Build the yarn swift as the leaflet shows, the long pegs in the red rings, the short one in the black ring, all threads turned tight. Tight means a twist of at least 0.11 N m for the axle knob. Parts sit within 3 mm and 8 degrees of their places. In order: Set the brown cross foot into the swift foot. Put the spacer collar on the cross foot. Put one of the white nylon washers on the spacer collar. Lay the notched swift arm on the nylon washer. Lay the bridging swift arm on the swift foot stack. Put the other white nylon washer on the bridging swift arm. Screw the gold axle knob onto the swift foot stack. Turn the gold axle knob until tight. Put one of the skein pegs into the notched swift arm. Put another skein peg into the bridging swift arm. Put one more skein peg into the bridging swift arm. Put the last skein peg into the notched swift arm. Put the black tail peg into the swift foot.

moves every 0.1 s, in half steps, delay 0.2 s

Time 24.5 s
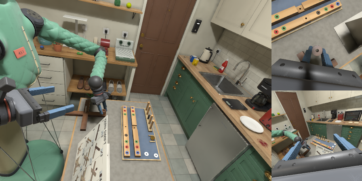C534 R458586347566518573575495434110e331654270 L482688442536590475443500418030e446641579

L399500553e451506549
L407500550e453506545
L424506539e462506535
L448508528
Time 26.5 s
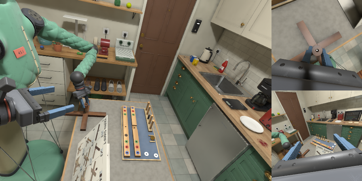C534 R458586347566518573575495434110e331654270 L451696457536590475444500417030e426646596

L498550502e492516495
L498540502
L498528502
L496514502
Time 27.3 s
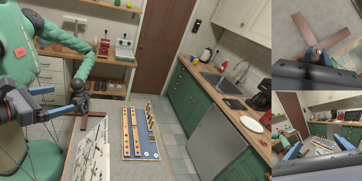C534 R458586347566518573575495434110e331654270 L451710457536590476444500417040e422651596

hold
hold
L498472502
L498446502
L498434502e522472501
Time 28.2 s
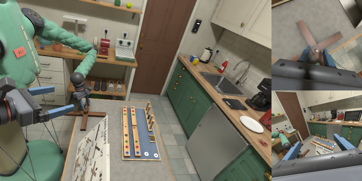C534 R458586347566518573575495434110e331654270 L451698457536590476444500417042e426647596

L581490450
L590494444
L589498446500500502494e554494438
L589498446500502502500e554490438
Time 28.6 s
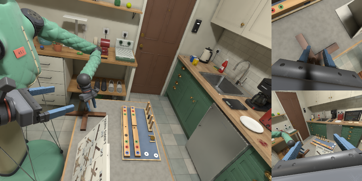C534 R459586347566518573575495434110e331654270 L466693448535591476443500418042e436645588

L587500446e552492436
L587502446500502500500
L589500446502502500500
L589500448
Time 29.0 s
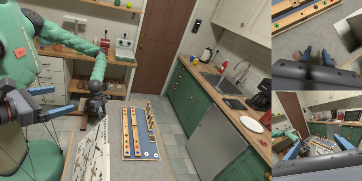C534 R458586347566518573575495434110e331654270 L486694436533591476442500418036e447643575

L589502446500500502500
L589504446500502502500
L587504446e541488423
L589504446500502500500
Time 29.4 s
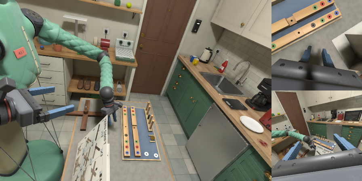C534 R459586347566518573575495434110e331654270 L505695424531592477441500419036e456642561

L589504446
L587506446502500500500
L587506446502500500500
L589508446502502500500
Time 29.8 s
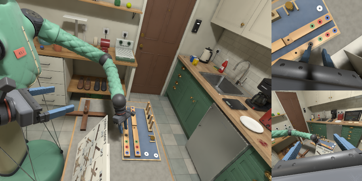C534 R459586347566518573575495434110e331654270 L524697413530593477440500420036e464640546

L587512448500502502500
L587512448
L589514448500500500500
L583518450502502500500
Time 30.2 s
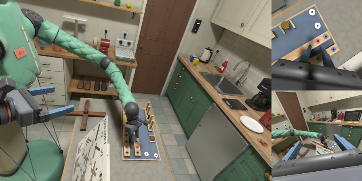C534 R458586347566518573575495434110e331654270 L544700401528594478439499420036e470638528

L577522453
L556524466
L535524480
L516514493
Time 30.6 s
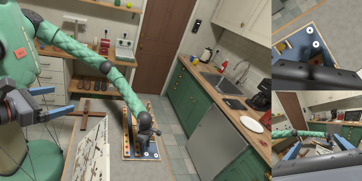C534 R459586347566518573575495434110e331654270 L562705391527594479439500421036e473636507

hold
L498498506
hold
hold
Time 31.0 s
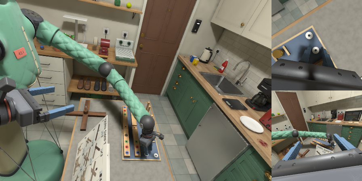C534 R458586347566518573575495434110e331653270 L565708389527594479439500421036e473637500

hold
L498514500
L498528502
L496530502
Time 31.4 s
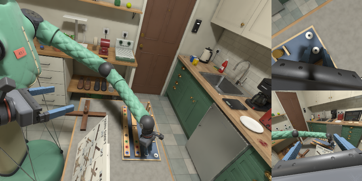C534 R458586347566518573575495434110e331654270 L565708389527594479439500421036e473637500

L496520502
L496510502
hold
hold
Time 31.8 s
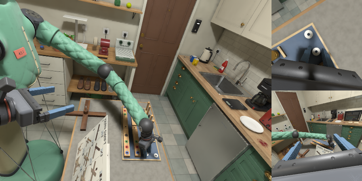C534 R458586347566518573575495434110e331654270 L565714389527594479439500421036e472639498

L498496500500500500464
hold
hold
hold
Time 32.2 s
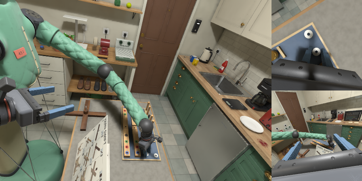C534 R458586347566518573575495434110e331654270 L565715389527594479439500421027e472640498

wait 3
L488470507
L477446514
L454436531
L431444545
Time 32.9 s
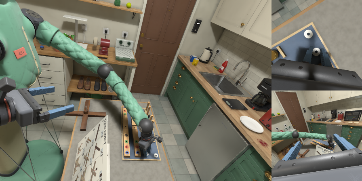C534 R459586347566518573575495434110e331654270 L564713389527594479439500421026e472639499

L418454556
L410460558500498502500
L408470558
L410474556500498502500
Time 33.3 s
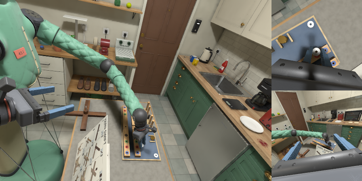C534 R458586347566518573575495434110e331654270 L552702397528594479439501421026e472637518

L408478556
L408480556
L408484558
L406486560500498502500
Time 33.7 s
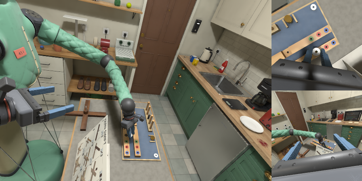C534 R458586347566518573575495434110e331654270 L532696408528594479440500420026e468638537

L404488561
L406488558
L406488558502498500500
L404490561e470500560
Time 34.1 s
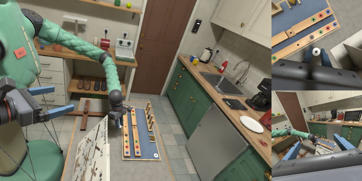C534 R458586347566518573575495434110e331654270 L513693420528594479441500419026e462639553

L404492561e468500560
L404492561500498502500e464504559
L404496561e462506559
L406496558e462504555
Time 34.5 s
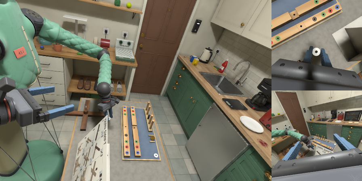C534 R458586347566518573575495434110e331654270 L496691430529594480442501419026e455639567

L406498558500498500500e458506555
L406498558e456504555
L410500556
L413502554
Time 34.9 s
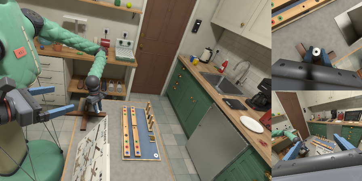C534 R458586347566518573575495434110e331654270 L473690444529594480443500418026e445640580

L431506545500498502500
L452508531
L475506516
hold
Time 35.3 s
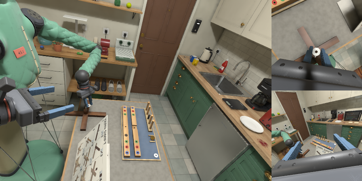C534 R458585347566518573575495434110e331654270 L456690454529594480444500417026e435642591

hold
hold
L494508502
L490518505
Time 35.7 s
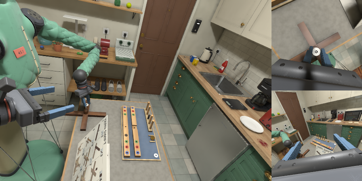C534 R458586347566518573575495434110e331654270 L453691456529594481444500417026e433642592

L492522505
L496522502e498506498
L500520500e502504496
L500514500
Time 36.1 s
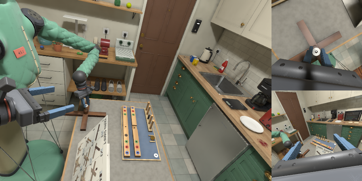C534 R458586347566518573575495434110e331654270 L452695456529594481444500417026e431644593

L498506502
hold
hold
hold
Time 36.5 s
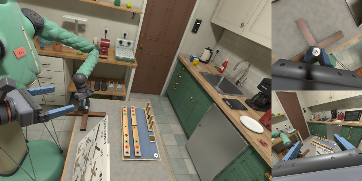C534 R459586347566518573575495434110e331654270 L452698456529594481444500417026e431645592

L498514502
L498530500
L498530500
L498522502
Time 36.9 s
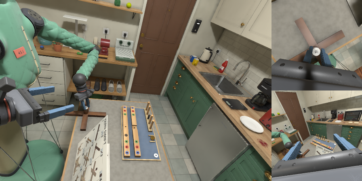C534 R458586347566518573575495434110e331654270 L452700456529594481444500417026e430645593

L498510502
L496502502500500498511
hold
hold
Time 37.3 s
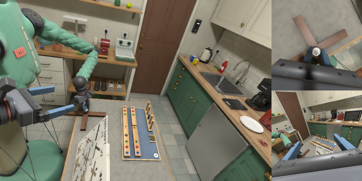C534 R458586347566518573575495434110e331654270 L452704456529594481444500417026e429648592

hold
hold
hold
L498472502
L500448502e522472499
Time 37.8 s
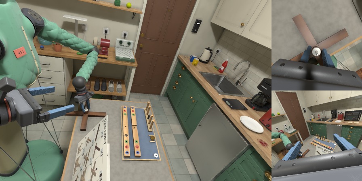C534 R459586347566518573575495434110e331654270 L452705456529594481444500417037e429648592

L508438499500502500500e526468498
L520446499500506500505e526466498
L548460495500514500500
L576476491498522500500
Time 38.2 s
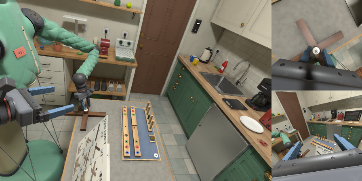C534 R458586347566518573575495434110e331654270 L453697456529594480444500417037e431644592

L595488488498528498500
L602494489498528498500e530462492
L602498489498528498500e531466486
L603500489498528498500e533470482
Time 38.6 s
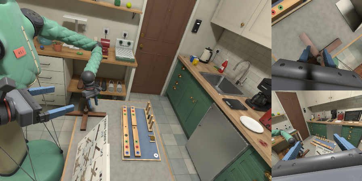C534 R458586347566518573575495434110e331654270 L467691454526593476432500427042e437636592

L599504487496528498500e533476478
L601504487496530496500
L600506489498530496500
L600508489498528498500
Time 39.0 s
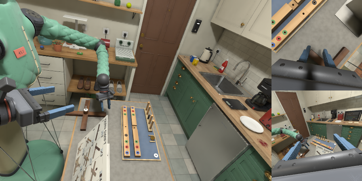C534 R458586347566518573575495434110e331654270 L489692452521593470418500442042e443630589

L600510489496526498500
L600512489496528498500
L600514489498528498500e540494445
L600516489498528498500
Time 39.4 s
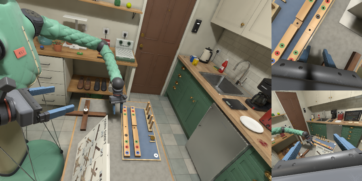C534 R459586347566518573575495434110e331654270 L511695449515592464408500461042e450627583

L596520490498528498500
L586524492498526498500
L564524494498518498500
L542524497498512498500
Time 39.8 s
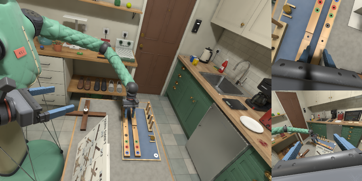C534 R459586347566518573575495434110e330654270 L530698447509591460402500478042e457627572

L518514501
hold
hold
hold
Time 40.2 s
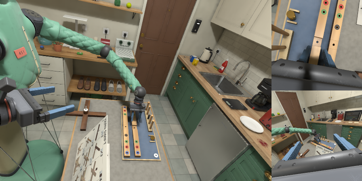C534 R459586347566518573575495434110e330654270 L543704446504591458400500491042e461629565

L498522500
L498546500
L498552500
L498538502
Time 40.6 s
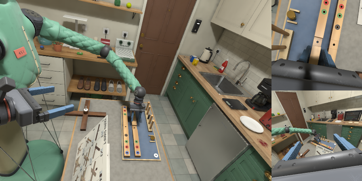C534 R458586347566518573575495434110e330654270 L543704446504591458400500490042e460630564

L498518504
hold
L496496502
L496496502500500500460
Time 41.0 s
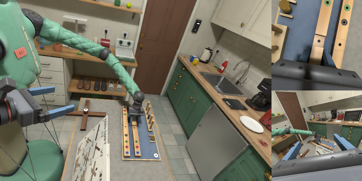C534 R459586347566518573575495434110e330654270 L543714446504591458400500490042e460634562

L498498502500500500460
L498498502500500500460
L498496500500500500463
hold
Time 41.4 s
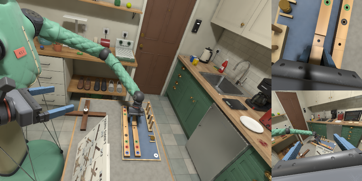C534 R458586347566518573575495434110e330654270 L543714446504591458400500490037e460634562

hold
hold
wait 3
L496472502
L490446503500496500500
